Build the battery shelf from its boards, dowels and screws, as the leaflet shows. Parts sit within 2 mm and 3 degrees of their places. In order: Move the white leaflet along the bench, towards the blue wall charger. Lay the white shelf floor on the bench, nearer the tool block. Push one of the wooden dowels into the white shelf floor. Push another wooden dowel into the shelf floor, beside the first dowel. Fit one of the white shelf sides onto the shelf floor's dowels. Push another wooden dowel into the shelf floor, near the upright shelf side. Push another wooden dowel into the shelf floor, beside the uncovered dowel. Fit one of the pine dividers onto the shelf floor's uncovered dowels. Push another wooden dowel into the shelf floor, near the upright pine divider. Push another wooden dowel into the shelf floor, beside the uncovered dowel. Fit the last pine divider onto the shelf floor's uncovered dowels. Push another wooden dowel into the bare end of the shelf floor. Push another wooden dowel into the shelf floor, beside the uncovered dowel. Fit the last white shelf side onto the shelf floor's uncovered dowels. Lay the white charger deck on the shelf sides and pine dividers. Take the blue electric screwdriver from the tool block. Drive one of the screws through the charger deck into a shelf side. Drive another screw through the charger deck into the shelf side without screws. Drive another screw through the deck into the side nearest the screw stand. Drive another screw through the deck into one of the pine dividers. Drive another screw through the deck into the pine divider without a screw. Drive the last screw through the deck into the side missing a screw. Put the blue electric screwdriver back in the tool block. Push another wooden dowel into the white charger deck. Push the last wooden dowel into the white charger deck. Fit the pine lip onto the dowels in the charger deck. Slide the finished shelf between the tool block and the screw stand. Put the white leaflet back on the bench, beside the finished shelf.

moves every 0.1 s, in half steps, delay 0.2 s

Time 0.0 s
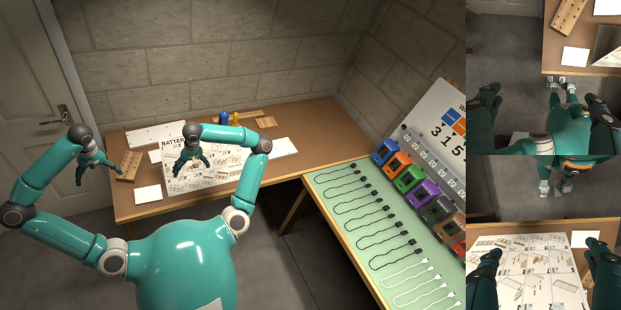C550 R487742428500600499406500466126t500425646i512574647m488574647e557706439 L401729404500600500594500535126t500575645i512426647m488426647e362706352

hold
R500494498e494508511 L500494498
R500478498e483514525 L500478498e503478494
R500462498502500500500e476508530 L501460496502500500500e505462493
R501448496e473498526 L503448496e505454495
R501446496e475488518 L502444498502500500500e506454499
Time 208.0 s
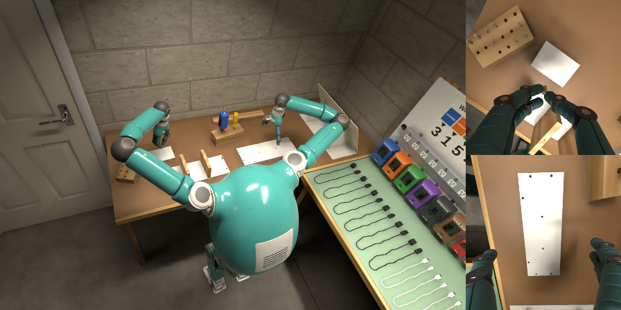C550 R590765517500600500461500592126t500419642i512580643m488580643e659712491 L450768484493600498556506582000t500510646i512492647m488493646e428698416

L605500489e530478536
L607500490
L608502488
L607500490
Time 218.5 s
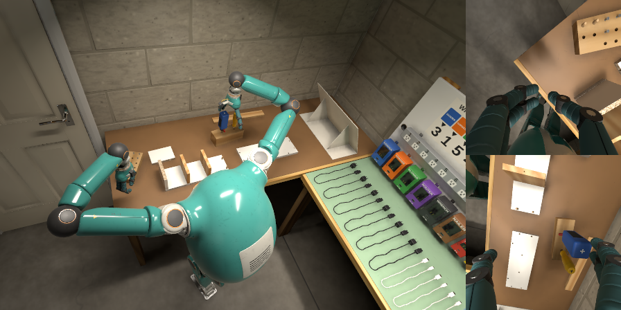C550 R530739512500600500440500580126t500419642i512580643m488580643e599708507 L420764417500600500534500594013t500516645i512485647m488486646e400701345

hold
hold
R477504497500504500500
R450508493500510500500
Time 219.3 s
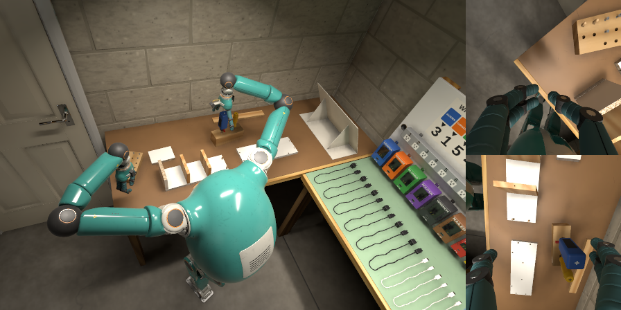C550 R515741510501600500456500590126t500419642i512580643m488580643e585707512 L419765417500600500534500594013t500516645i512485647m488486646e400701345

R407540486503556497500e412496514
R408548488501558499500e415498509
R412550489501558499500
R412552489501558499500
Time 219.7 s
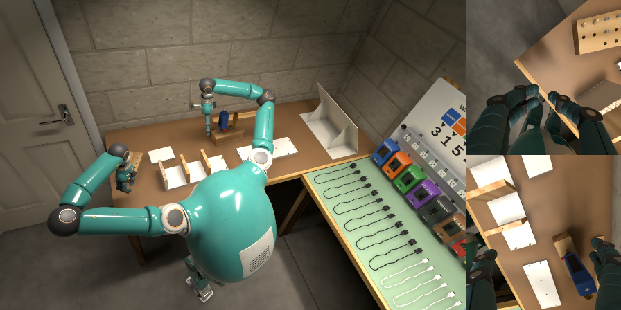C550 R497748508504600500492500600126t500419642i512580643m488580643e569706516 L419765417500600500534500594013t500516645i512485647m488486646e400702345

R411554488501558499500
R411552488501558499500
R412552489501558499500
R412550489500558500500
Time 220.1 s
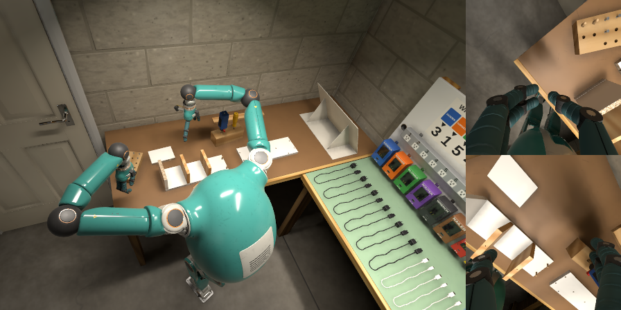C550 R478759505507600498535499594126t500419642i512580643m488580643e550708516 L419765417500600500534500594013t500516645i512485647m488486646e400702345

R414552488500558500500e418520478
R415554489499556499500e421520472
R419560490499556499500
R428568490500554500500
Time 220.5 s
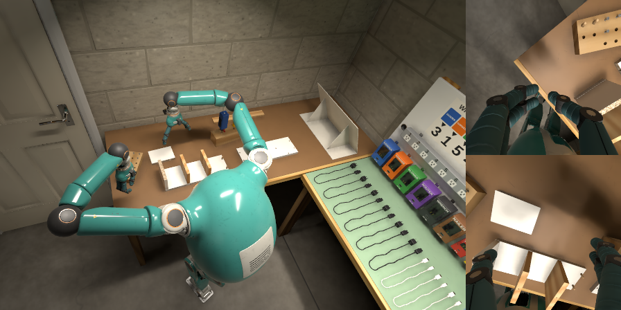C550 R456772502508600494575498567126t500419642i512580643m488580643e526714511 L419764417500600500534500594013t500516645i512485647m488486646e400701345

R435570492500538500500
R441564492500522503500
R458552494501510501500
R477536497
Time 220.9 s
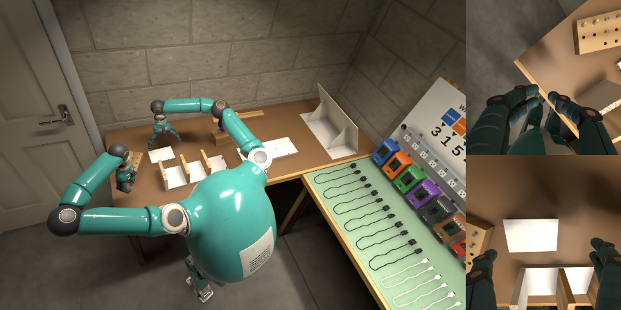C550 R443785500507599491590497543126t500419642i512580643m488580643e515721506 L419765417500600500534500594013t500516645i512485647m488486646e400701345

R493518499
hold
hold
hold
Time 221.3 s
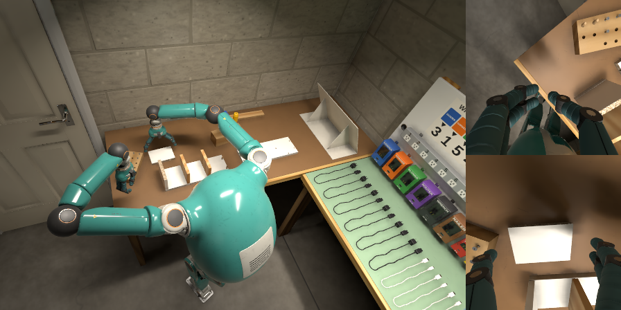C550 R439791499506599491592497540126t500419642i512580643m488580643e509727502 L419765417500600500534500594013t500516645i512485647m488486646e400701345

hold
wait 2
R494514497499500501500
R489528494
R492534497499500504500
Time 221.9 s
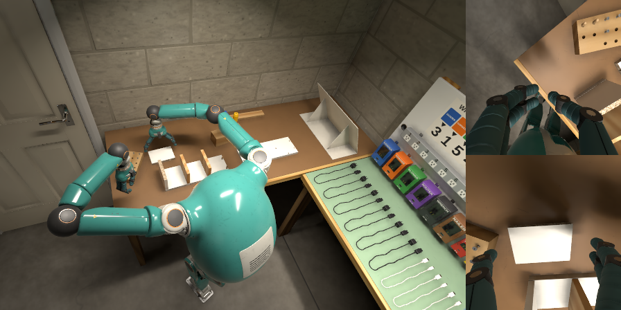C550 R438792499506599491592498540126t500419642i512580643m488580643e509727502 L419765417500600500534500594013t500516645i512485647m488486646e400701345

R497534500497500506500
R500536500497500506500
R500536500497500506500
R500530500497500506500e511512508
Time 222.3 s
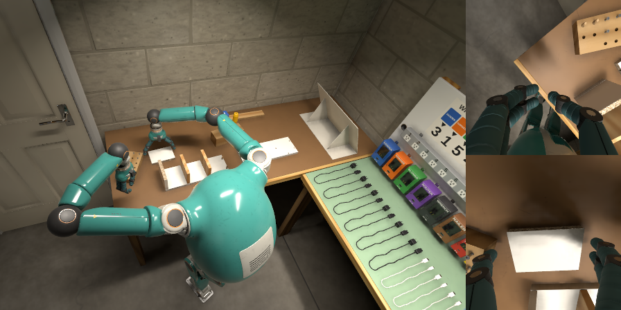C550 R437800499503599489592502540126t500419642i512580643m488580643e509732503 L419765417500600500534500594013t500516645i512485647m488486646e400701345

R501526499497500506500e509506508
R501514501
Rt500504502i500497502m500496502
Rt500512503i500489504m500488503
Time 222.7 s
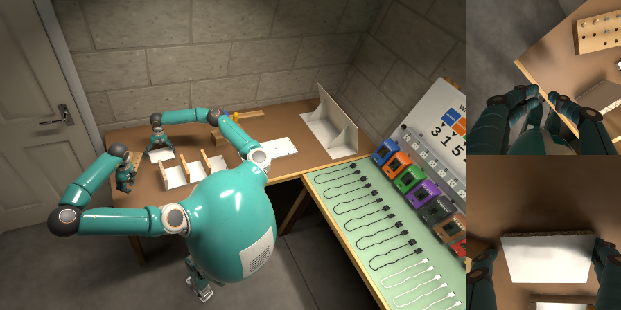C550 R437804499499599488592505540126t500419642i512581642m488580643e510733504 L419765417500600500534500594013t500516645i512485647m488486646e400702345

R501508501t500512503
Rm500502499
Rt500499500m500506498
Rt500489497i500492504
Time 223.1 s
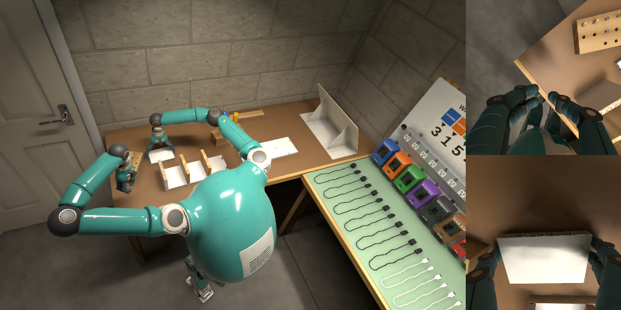C550 R437804499501599489592504540126t500429645i512579643m488574644e510733504 L420765417500600500534500594013t500516645i512485647m488486646e400702345

Ri500492504m500504499
R500508500i500492504m500503499
Ri500490503
hold
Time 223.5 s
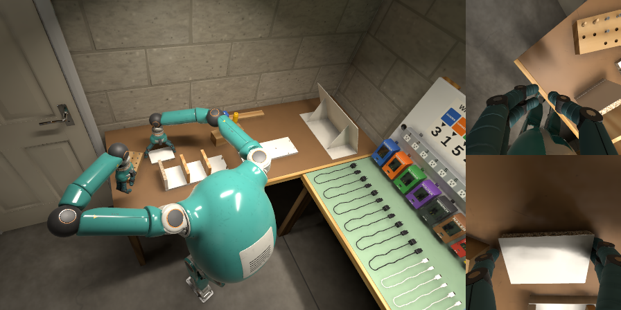C550 R437804499501599489592504540126t500420642i512579643m488581643e510733504 L419765417500600500534500594013t500516645i512485647m488486646e400702345

Ri500490504
Ri500493504
hold
Ri500492504
Ri500489504
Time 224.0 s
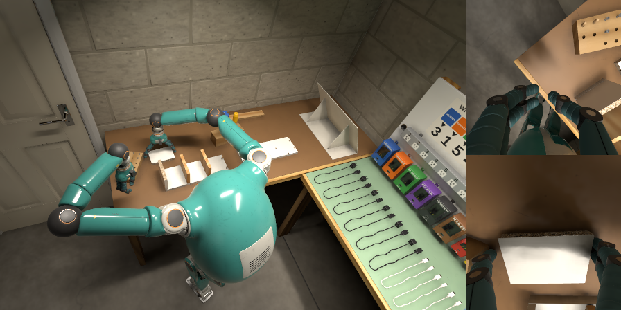C550 R437804499501599489592504540126t500418642i512579643m488582642e510733504 L420765417500600500534500594013t500516645i512485647m488486646e400702345

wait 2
Ri500490504
hold
Ri500491504
Rt500501500i500503499m500499500
Rt500509504i500496502m500493503
Rt500518507i500489505m500486506
Rt500524508i500482507m500481507
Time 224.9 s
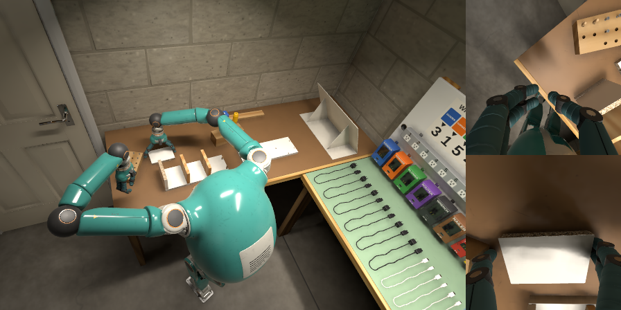C550 R437804499500599489592504540126t500420642i512580643m488580643e510733504 L419765417500600500534500594013t500516645i512485647m488486646e400702345

Rt500520505i500482506
Rt500517504i500479507m500482506
Rm500481506
Rt500516504i500479507m500480506
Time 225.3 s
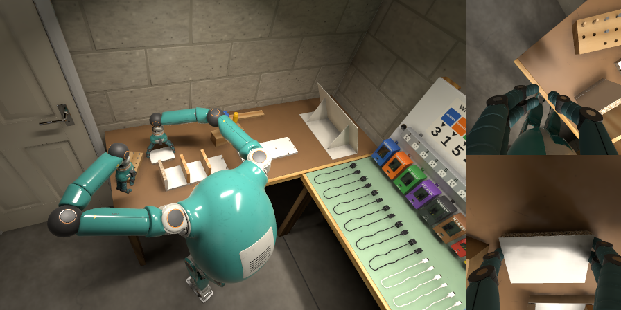C550 R437804499501599489592504540126t500433647i512578644m488575645e510733504 L420764417500600500534500594013t500516645i512485647m488486646e400702345

Rt500519504i500477508m500477507
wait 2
R499492499
R499472499
R497452500t500521504i500482505
R499438499t500523504i500485504m500480505
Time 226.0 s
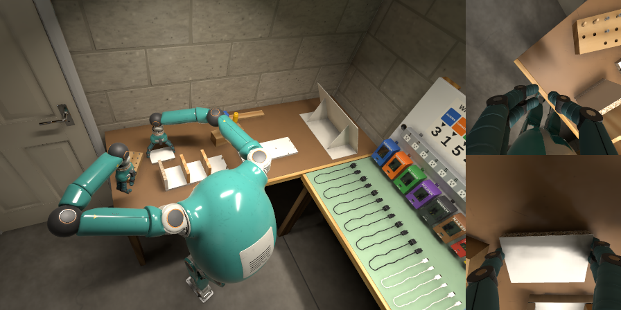C550 R437803499500599489592504540126t500431647i512574647m488573647e511732505 L419765417500600500534500594013t500516645i512485647m488486646e400702345

R500426500
R500416500
R500412500500502500500
R500418500e501456490
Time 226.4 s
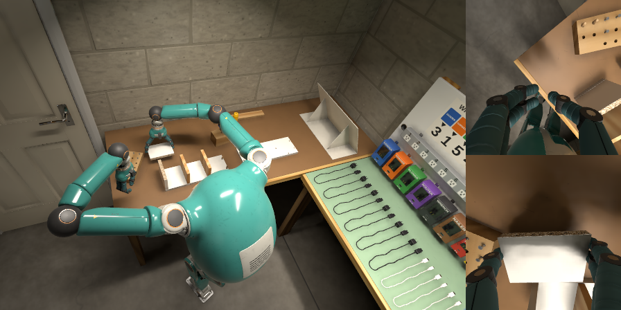C550 R437789499499599488591506540126t500430647i512573647m488572647e512725505 L419764417500600500534500594013t500516645i512485647m488486646e400702345

R500436500e497464489
R500458500e497476492
R500482500
R500496500
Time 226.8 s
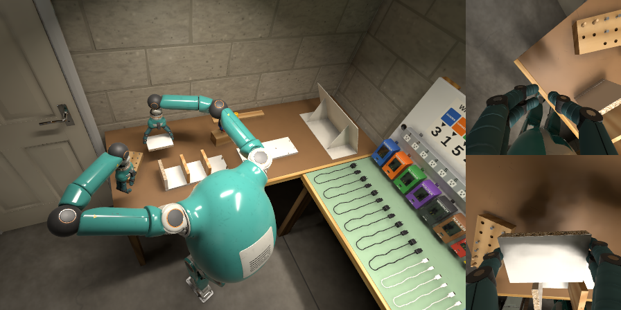C550 R437773499499599488592506539126t500430647i512573647m488572647e512717503 L419764417500600500534500594013t500516645i512485647m488486646e400701345

Rt500524505i500487504m500481505
hold
hold
hold
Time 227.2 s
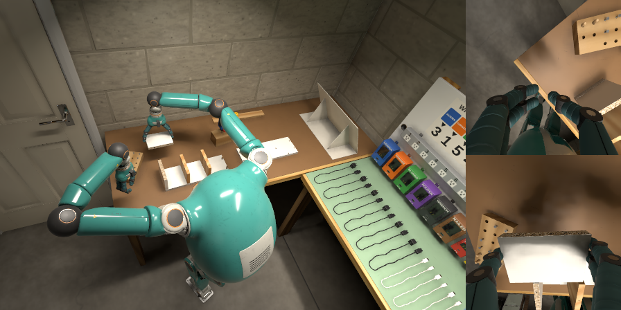C550 R437771499499599488592506539126t500430647i512573646m488572647e512717503 L419765417500600500534500594013t500516645i512485647m488486646e400702345

hold
R501502501
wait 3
Rt500525505i500488504 B498498498
B492492492
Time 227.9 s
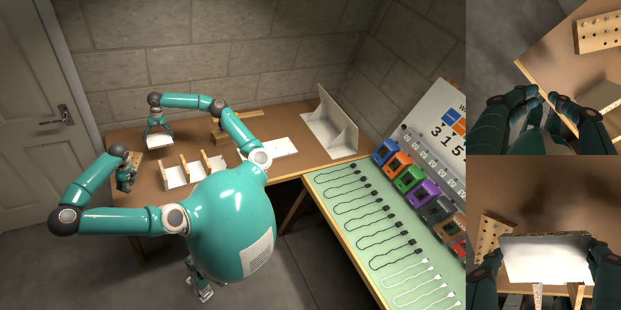C550 R437772499499599488592506539126t500430647i512573646m488572647e512717503 L419765417500600500534500594013t500516645i512485647m488486646e400702345

B483485484
B475478477
B469472471
B466469468
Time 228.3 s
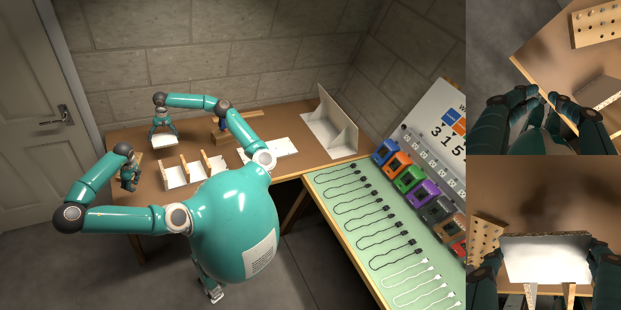C550 R450772502499599488593505536126t500430647i512574646m488573647e525717502 L428765420500600500538500593013t500516645i512485647m488486646e407702349

B465470469
R498500499 B468472471
B474476475
Ri500489504 B481482481
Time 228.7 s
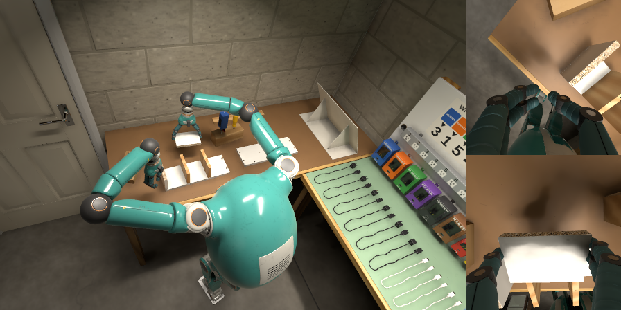C550 R481772505497599488596506527126t500431647i512574646m488573647e555717498 L452764426500600500546500589013t500516645i512485647m488486646e423702357

B489490489
hold
hold
hold
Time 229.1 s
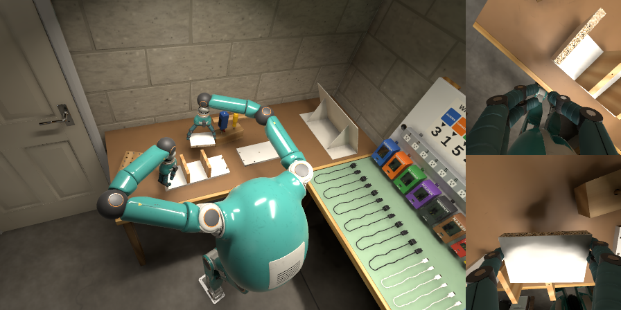C550 R493772505496599489597506523126t500431647i512575646m488573646e567717496 L461764428500600500549500587013t500516645i512485647m488486646e430702360

hold
hold
hold
hold
